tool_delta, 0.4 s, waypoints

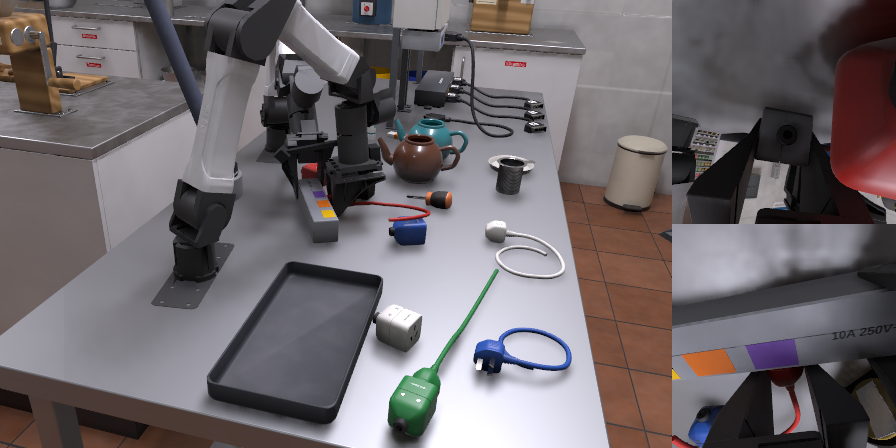R 11 472 1018, 10 99 -4, -21 6 97, 33. L -41 468 1079, 15 69 -71, 98 0 21, 44. Camera 488, 1 45 90, 100 -3 0

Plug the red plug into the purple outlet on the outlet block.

R506494493499495502490 L494497500501497501490
